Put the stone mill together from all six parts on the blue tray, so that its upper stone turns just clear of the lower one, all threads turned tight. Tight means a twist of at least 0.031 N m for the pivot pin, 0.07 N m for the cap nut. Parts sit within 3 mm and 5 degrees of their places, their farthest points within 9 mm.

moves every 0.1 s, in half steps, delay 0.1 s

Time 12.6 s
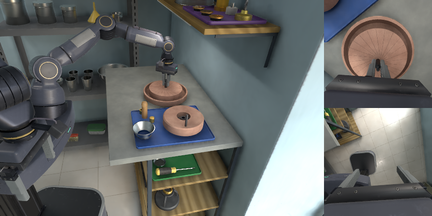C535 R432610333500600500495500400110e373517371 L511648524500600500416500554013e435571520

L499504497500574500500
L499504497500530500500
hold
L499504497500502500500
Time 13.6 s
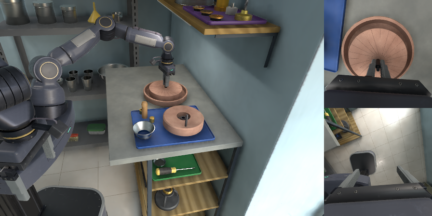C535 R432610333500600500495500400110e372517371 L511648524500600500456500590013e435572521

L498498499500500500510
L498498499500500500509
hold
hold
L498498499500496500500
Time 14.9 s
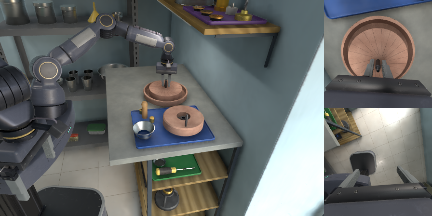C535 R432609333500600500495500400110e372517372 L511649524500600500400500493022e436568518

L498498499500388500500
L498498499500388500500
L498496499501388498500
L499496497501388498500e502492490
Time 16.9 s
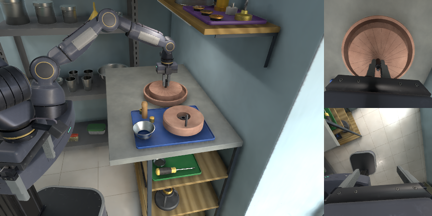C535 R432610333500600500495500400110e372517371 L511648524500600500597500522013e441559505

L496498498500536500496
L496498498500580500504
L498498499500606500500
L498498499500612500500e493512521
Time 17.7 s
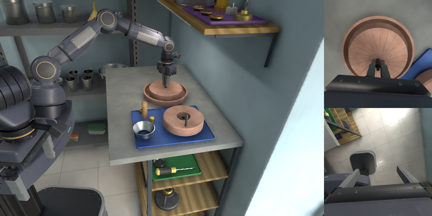C535 R432610333500600500495500400110e372517371 L511648524500600500557500418013e439561510

L499498497501612498500
L499498497500612500500e493514516
L499498497500612500500
L499498497500612500500
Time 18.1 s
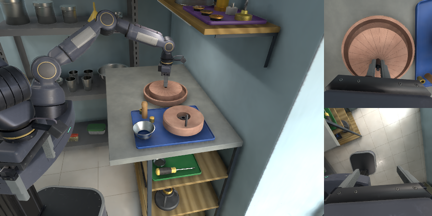C535 R432610333500600500495500400110e372517371 L511648524500600500480500402013e438564513

L499498497500614500500
L500498496500614500500
L500498496500614500500e494518517
L498498495500612500500
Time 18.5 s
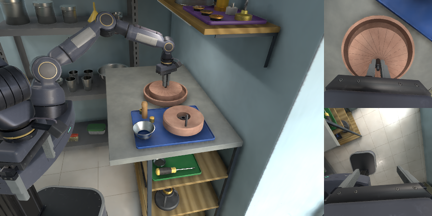C535 R432609334500600500495500400110e372517371 L511649524500600500414500448013e437566516

L498498495500612500500
L498498495500612500500
L498498495500610500500
L498498495500612500500
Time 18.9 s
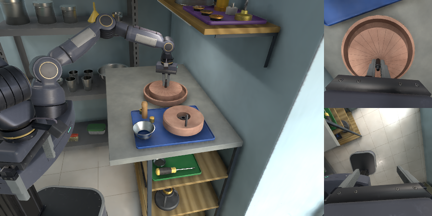C535 R432610334500600500495500400110e372517371 L511649524500600501403500526013e436569519

L498498495500614500500
L497498497500608500500e497516512
L495498496500574500500
L495498496500534500500
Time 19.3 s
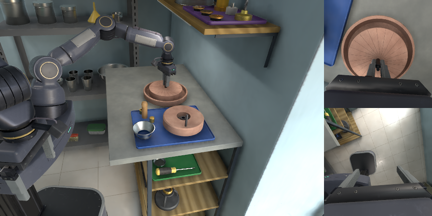C535 R432610333500600500495500400110e372517371 L511649524500600500450500587013e435571521

hold
hold
L496498498500500500500
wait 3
L498498499500500500500
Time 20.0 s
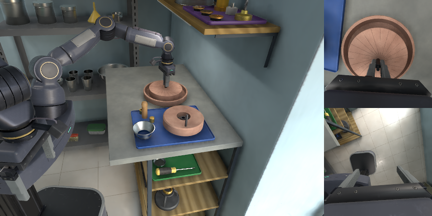C535 R432610333500600500495500400110e372517372 L511649524500600500457500590013e435572522

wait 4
L498498499500500500510
L498498499500500500509
hold
hold
hold
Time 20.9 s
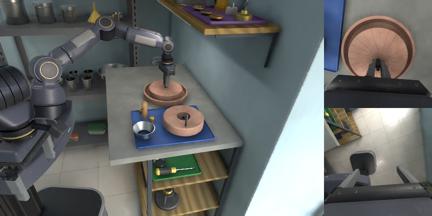C535 R432610333500600500495500400110e372517371 L511649524500600500457500590021e435572522

hold
L497498497500478500500
L495498496500434500500
L495496496500400500500
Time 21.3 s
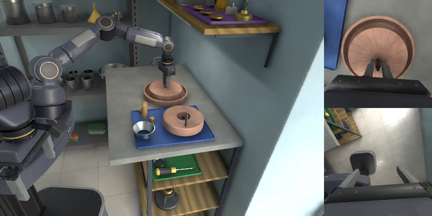C535 R432610333500600500495500400110e372517371 L511649524500600500446500584022e435572521

L497496497500392500500
L499498497500388500500
L498498499500388500500e506494492
L498498499500388500500
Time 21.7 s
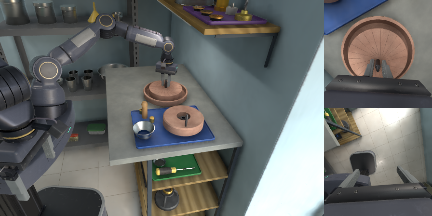C535 R432610333500600500495500400110e372517371 L511649524500600500402500522022e436569519

L498498499500386500500
L498496499500388500500
L498496499500390500500
L498498499500388500500
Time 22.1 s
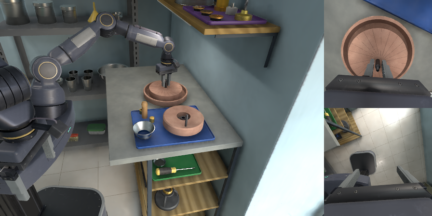C535 R432610333500600500495500400110e372517371 L511649524500600500418500443022e437567517

L499498497500388500500e503492488
L498498499500388500500
L496498498500388500500
L499498497500388500500
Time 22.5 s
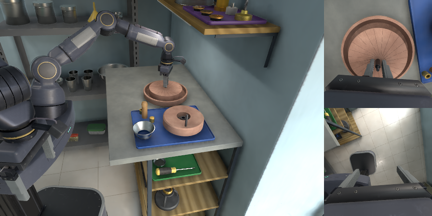C535 R432610333500600500495500400110e372517371 L511649524500600500485500401022e438564514

L498498499500388500500
L498496499500388500500
L496496498500388500500e505492489
L499498497500388500500
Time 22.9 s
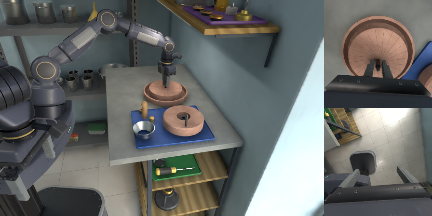C535 R432610333500600500495500400110e372517371 L511649524500600500562500421022e439562510

L498498499500388500500
L498498499500390500500
L496498498501388498500
L498498499501408498487
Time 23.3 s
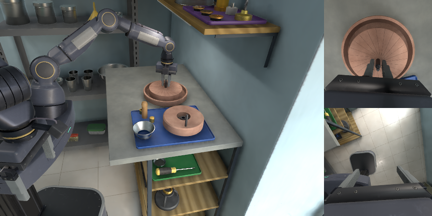C535 R432610333500600500495500400110e372517371 L511649524500600500600500490022e441560507

L498498499500450500500
hold
hold
hold
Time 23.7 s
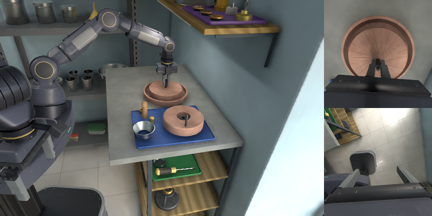C535 R432610333500600500495500400110e372517371 L511649524500600500597500523013e441559505

hold
L496498498500520500496
L496498498500562500504
L496498498500598500500e493512521
L496498498500612500500
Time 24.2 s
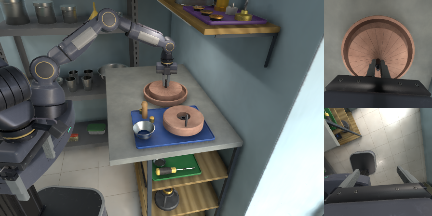C535 R432610333500600500495500400110e372517371 L511649524500600500600500493013e441559506

L498498499500610500500
L498498499500612500500
L498498499500614500500
L498498499500612500500
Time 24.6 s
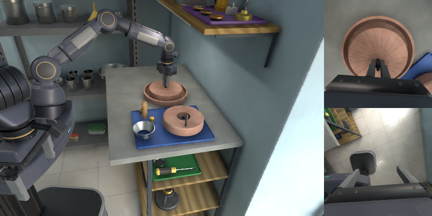C535 R432610333500600500495500400110e372517372 L511649524500600500564500423013e439561510

L499498497500614500500
L499498497500610500500e494514519
L499498497500612500500
L499498497500610500500
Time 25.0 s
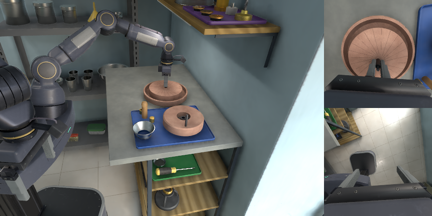C535 R432609334500600500495500400110e372517371 L511649524500600500487500401013e438564513

L499498497501612498500
L499498497500614500500
L499498497500612500500
L497498497500610500500e493516515
